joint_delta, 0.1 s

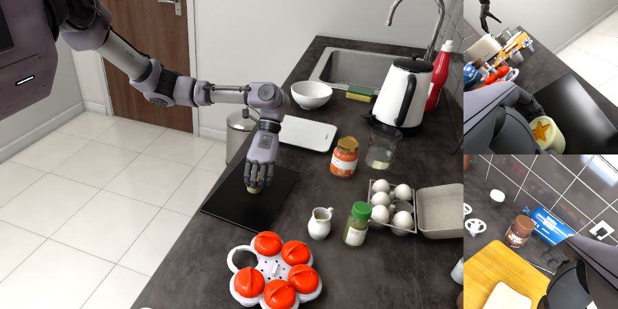R joints 8 36 123 31 -89 19, 487 -386 214, 0 0 -100, 100 0 0, 96, tips 15 -12 123, 26 105 124, 5 106 125, -16 106 122, -40 102 103. L joints 9 40 90 79 -96 -82, 410 405 53, -2 -2 -100, -4 100 -2, 42, tips 15 -18 124, 23 -75 126, 5 -75 125, -13 -69 122, -33 -69 110. Torso joints 728. Base. Camera 624 -344 673, -29 77 -57, 93 37 2

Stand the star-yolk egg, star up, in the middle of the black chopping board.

R500500500500500500500 L499496496494502495485t500495499i500502500m500502500r500499500l500500500 B500500500
